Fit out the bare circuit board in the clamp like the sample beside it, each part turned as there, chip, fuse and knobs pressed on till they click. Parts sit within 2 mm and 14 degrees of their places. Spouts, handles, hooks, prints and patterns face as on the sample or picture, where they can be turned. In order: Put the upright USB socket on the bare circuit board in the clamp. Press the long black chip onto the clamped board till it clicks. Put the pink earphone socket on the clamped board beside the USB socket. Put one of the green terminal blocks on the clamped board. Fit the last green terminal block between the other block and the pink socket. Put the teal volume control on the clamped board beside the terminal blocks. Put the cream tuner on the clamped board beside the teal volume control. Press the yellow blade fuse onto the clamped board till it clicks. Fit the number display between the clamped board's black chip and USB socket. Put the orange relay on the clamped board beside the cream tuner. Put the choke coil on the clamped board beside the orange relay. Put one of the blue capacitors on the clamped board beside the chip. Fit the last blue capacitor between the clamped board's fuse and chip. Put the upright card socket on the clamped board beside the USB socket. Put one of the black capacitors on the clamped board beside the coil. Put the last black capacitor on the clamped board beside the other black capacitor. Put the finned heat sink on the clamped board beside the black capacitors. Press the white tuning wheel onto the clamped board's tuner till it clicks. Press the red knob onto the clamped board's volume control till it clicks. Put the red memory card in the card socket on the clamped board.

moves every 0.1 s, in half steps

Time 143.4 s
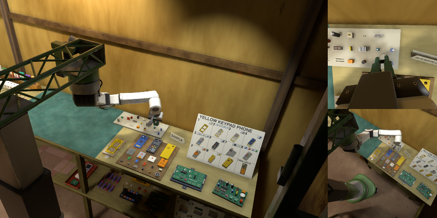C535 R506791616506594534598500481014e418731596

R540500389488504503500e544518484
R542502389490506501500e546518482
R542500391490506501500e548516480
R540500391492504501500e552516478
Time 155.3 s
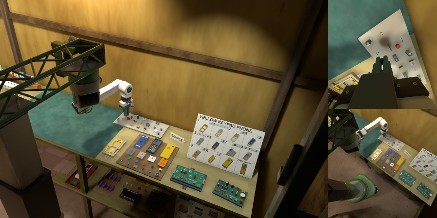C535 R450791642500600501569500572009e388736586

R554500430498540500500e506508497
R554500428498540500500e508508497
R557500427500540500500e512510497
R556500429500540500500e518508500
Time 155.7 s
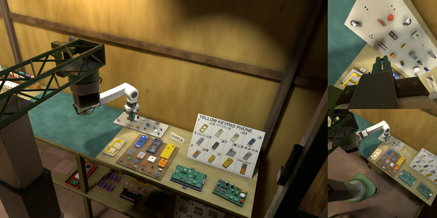C535 R463791625500600501589500546009e390737585

R556500429498540500500e522506502
R556498429498538500500e524504504
R556498429500538500500e528504506
R556500429500540500500e530504507
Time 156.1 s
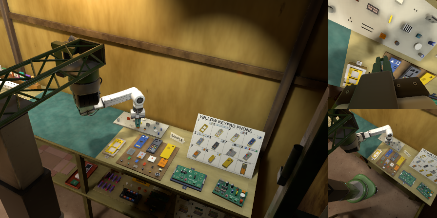C535 R475791610500600500598500519009e395738586

R556500431500540500500e533502509
R554500430500540500500e537500509
R554500428500540500500e541500510
R556498429498540500500e545500510
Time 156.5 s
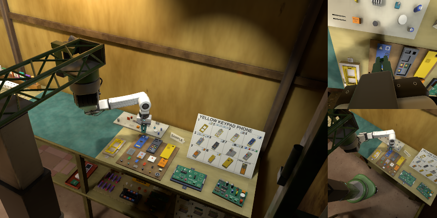C535 R485791597500600501600500493009e403739588

R556498429498540500500e551500510
R556500431500540500500e553498509
R556500429500538498500e558498507
R556498429500538498500
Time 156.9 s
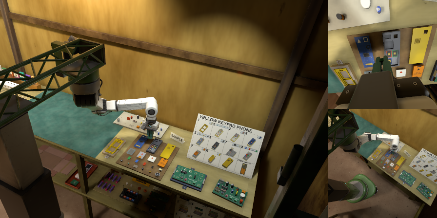C535 R498791580500600500592500462009e414738590

R554500428500540500500
R554500430500540500500
R556500431500540500500
R556498429500540500500e573488496
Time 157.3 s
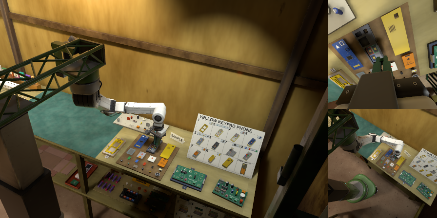C535 R510791565500600501577501437009e429738589

R554498428498540500500e575486494
R554500430498538498500e573488490
R556500429500538498500
R556498429500540500500
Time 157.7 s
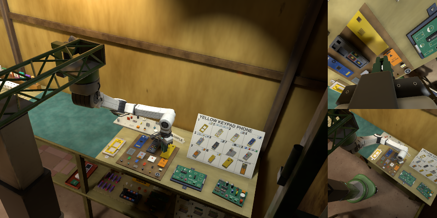C535 R521791550500600500556500417009e445735587

R556498429500540500500
R554500428500540498500
R554500428500540498500
R556498431500540500500e575476464
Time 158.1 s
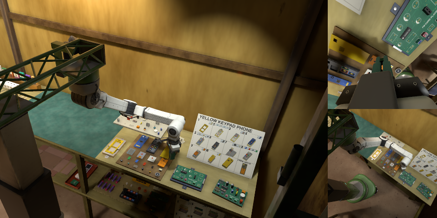C535 R531791537500600500533500406009e461732581

R556498429500540500500e576474460
R556498429500540498500e570476454
R554500428498540498500e567478450
R554500430498538500500
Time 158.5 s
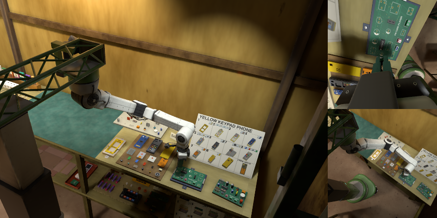C535 R544791520500600500501500400009e476727571

R556502431500538500500
R554506430500540498500
R550522436500540498500
R543536445500538500500
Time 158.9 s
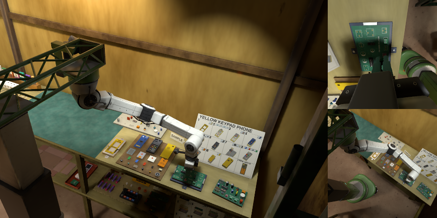C535 R555794506500600500472500404009e489723557

R527544466500528500500
R511542485500520498500
R502532498
R500518498
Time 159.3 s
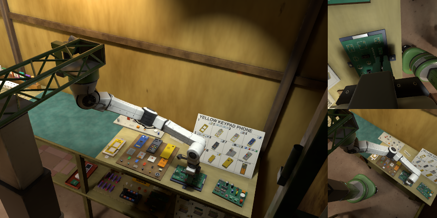C535 R558801503500600500461500408009e491724548

R500506500
hold
hold
hold
R500502500498500500500
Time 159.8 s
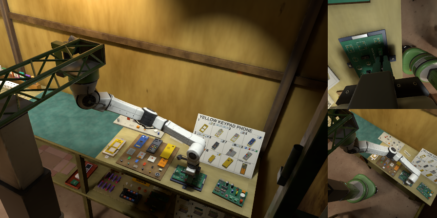C535 R558802503501600500461500408009e491724548

R500504502
R500508502
R500510500500500498500
hold
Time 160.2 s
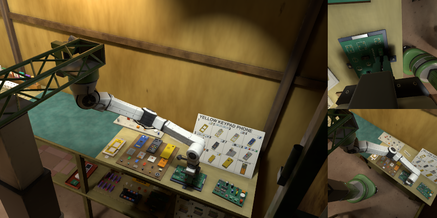C535 R558803503501600499461500408009e491724548

hold
R498504500
R498498498
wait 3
R500502500
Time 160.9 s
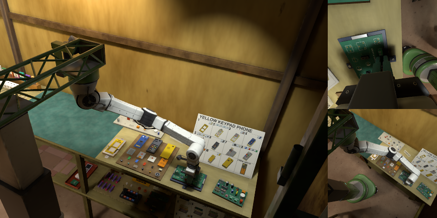C535 R558803503501600499461500408009e491725549

R500504500
R500508500
hold
hold
